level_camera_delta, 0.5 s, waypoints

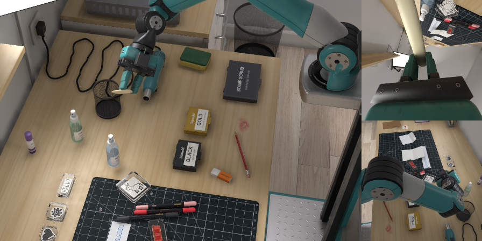R -125 1188 1153, -30 52 -80, 88 48 -1, 21. Camera 2189, 1 75 66, 100 -1 0

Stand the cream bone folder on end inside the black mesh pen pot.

R416487592454555484479
